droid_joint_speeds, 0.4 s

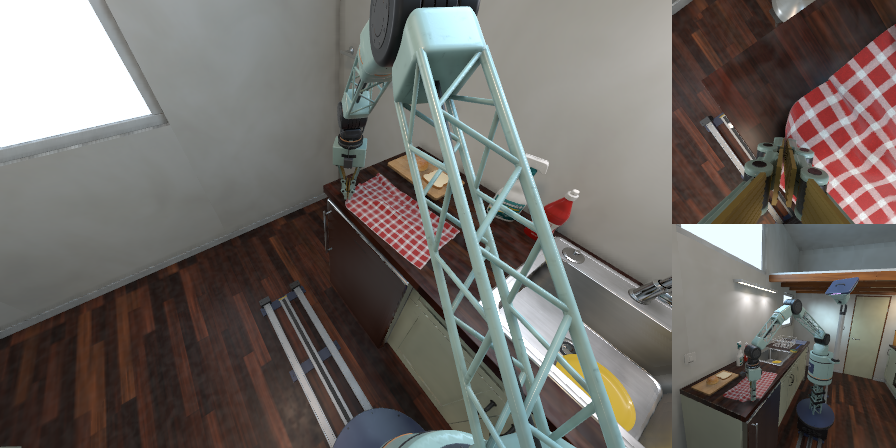R joints -29 55 80 0 45 19, 830 446 202, -1 0 -100, 18 -98 0, 2. Torso joints 220. Base. Head 19 48. Camera 54 235 907, 63 21 -75, 32 -95 0

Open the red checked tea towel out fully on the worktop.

[0.00, 0.03, -0.02, 0.00, -0.02, 0.00, 0.92, 0.000, 0.000, 0.000, 0.000, 0.00, 0.00]
